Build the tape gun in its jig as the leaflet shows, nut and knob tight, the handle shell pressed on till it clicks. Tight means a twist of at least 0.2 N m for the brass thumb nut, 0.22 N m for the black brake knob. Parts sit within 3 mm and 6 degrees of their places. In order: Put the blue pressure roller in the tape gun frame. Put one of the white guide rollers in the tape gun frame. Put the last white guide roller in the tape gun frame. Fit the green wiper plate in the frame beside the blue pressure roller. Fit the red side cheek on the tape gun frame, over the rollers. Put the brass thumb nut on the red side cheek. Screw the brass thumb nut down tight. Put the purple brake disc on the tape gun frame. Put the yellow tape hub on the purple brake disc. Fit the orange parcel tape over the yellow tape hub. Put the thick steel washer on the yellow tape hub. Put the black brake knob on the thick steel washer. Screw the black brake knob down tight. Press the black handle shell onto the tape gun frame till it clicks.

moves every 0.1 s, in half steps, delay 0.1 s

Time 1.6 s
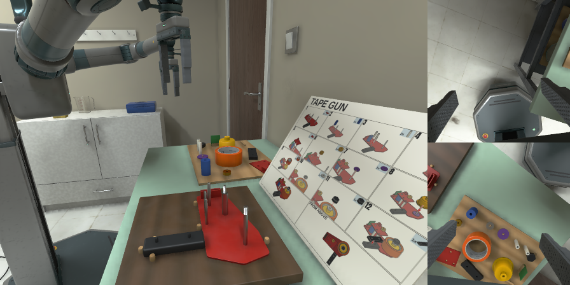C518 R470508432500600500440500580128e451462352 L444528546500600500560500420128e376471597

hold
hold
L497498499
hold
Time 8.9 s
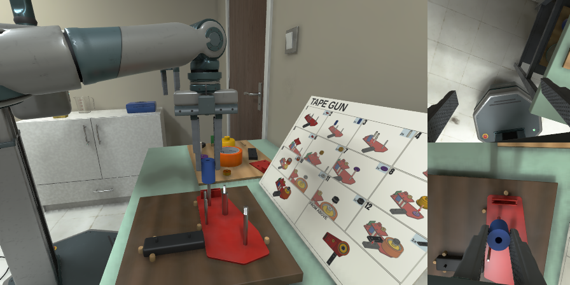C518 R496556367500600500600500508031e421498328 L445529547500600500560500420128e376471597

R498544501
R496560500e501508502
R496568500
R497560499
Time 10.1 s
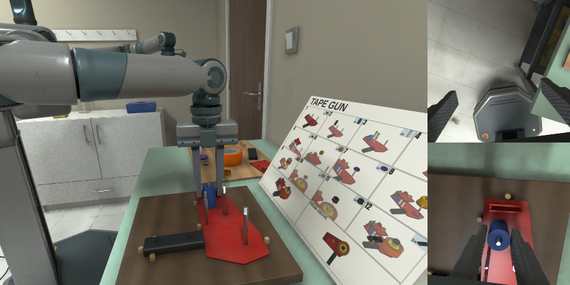C518 R496572367500600500600500508041e421499328 L445529547500600500560500420128e376471597

R498484501
R498468501
R498452501
R497442504
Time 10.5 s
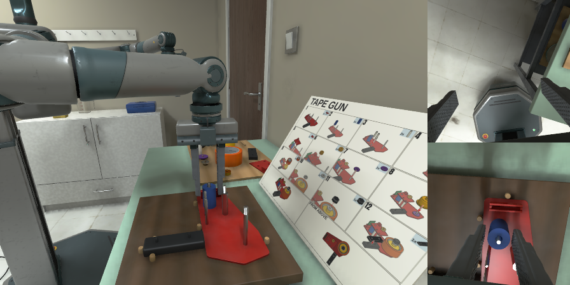C518 R496569367500600500600500508041e421498328 L445529547500600500560500420128e376471597

R493444523e514498507
R492450548
R490462585
R485472613500502500500
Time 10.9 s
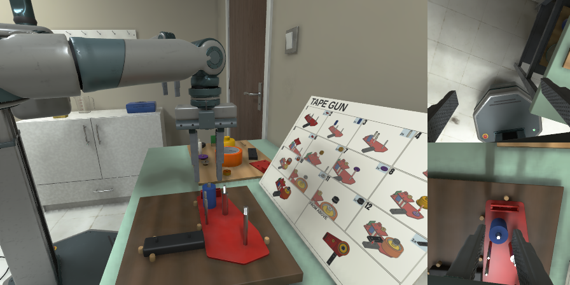C518 R496561372500600500600500508041e423497329 L445529547500600500560500420128e376471597

R482482633
R481488640500502500491
R480492643
R480496643502502499500
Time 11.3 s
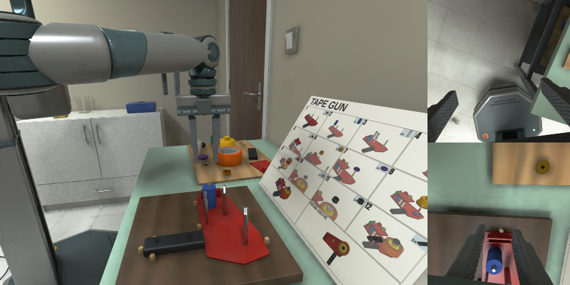C518 R494558393500600499600500507032e434491334 L445529547500600500560500420128e376471597

R480498643
R480500643503502501500
R480502645503502501500e592452585
R480504645e592450596
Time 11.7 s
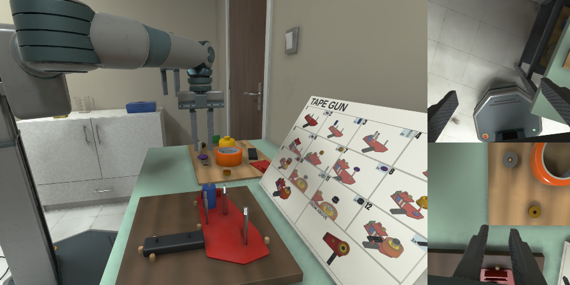C518 R491558416500600500600500506032e449484345 L445529547500600500560500420128e376471597

R480506645502502499500e591452603
R481508642e587454612
R481510642502502499500
R481514640
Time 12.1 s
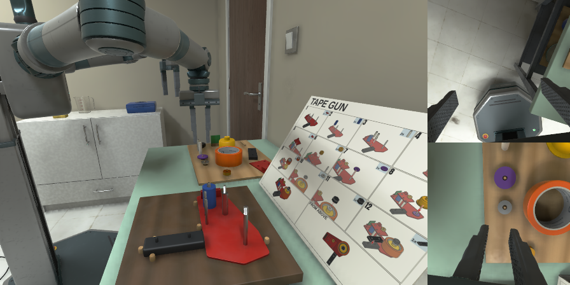C518 R488560440500600500600500505032e463476363 L445529547500600500560500420128e376471597

R481516640502502499500
R482522633
R484524610500502500500e550488614
R486524582e535494587
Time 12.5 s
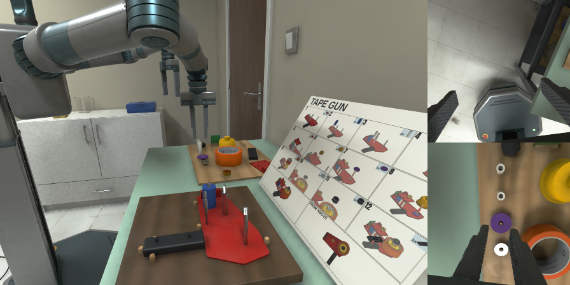C518 R486563462500600500600500504032e474473383 L445529547500600500560500420128e376471597

R490516549
hold
hold
hold
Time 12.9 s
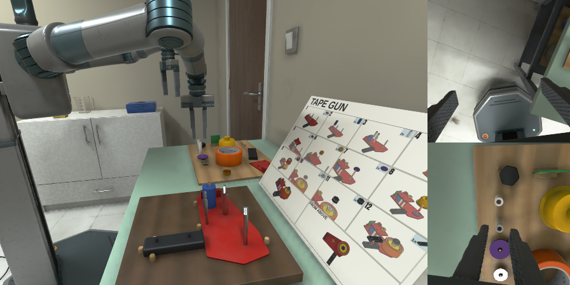C518 R485566470500600499600500503032e476472390 L445529547500600500560500420128e377471597

hold
hold
R500514500502500499500
R500530500
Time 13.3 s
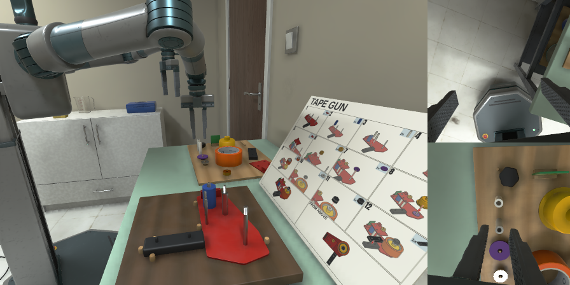C518 R485566470500600500600500503032e476473389 L445529547500600500560500420128e376471597

R500550500
R498556501
R498544501
hold
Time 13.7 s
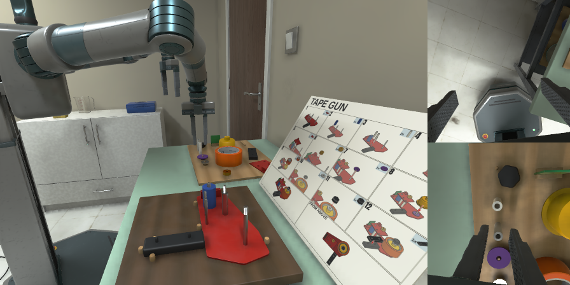C518 R485575470500600500600500503032e477477391 L445529547500600500560500420128e376471597

hold
R496500500500500500477
hold
hold
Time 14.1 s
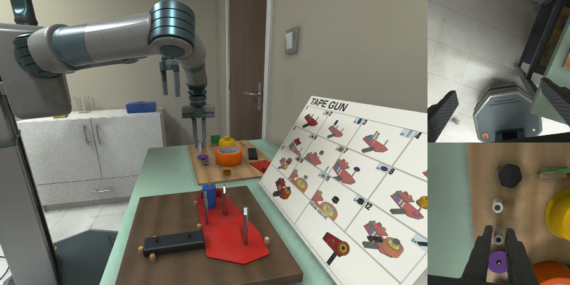C518 R485576470500600500600500503013e477477391 L445529547500600500560500420128e376471597

R498498501
R498494501
R498472501
R498444496e494472487
R500424476500502500500
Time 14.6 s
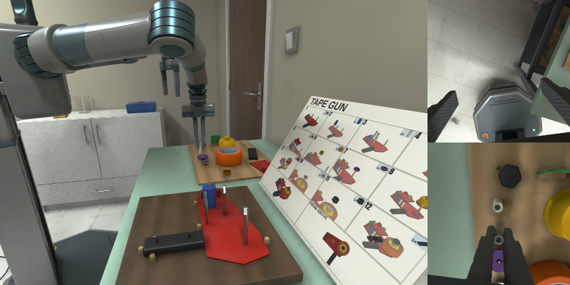C518 R485573470500600501600500503013e476476390 L445529547500600500560500420128e376471597

R501420446
R504428412500504500500
R505440385500504500500
R508452368500506500500
